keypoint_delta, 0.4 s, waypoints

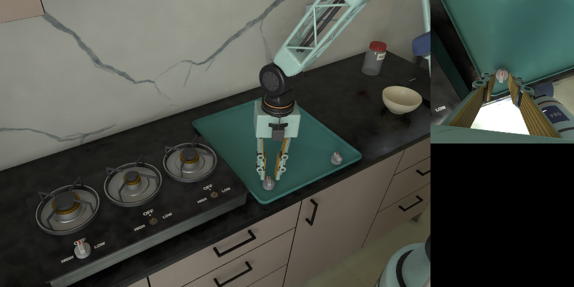R 168 819 823, 0 100 -3, 100 0 0, 35. Camera 1737, 0 65 76, 100 1 0

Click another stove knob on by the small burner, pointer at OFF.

R500524494500500507500501507
